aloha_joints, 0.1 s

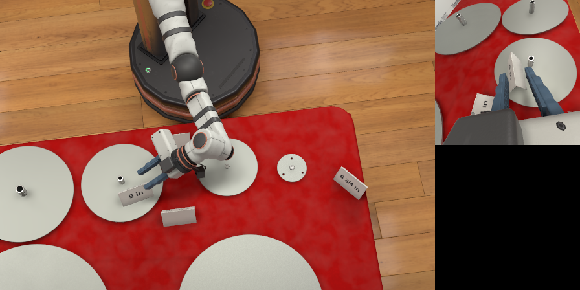R joints 67 35 31 -44 -95 77, 394 -631 88, -40 -73 -55, -89 46 3, 33. Torso joints 518. Camera 946 -968 1916, -24 27 -93, 79 62 -2
[1.164, 0.614, 0.550, -0.761, -1.663, 1.348, 0.35, 0.518]

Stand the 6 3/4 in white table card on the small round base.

[1.206, 0.593, 0.530, -0.771, -1.635, 1.204, 0.35, 0.517]
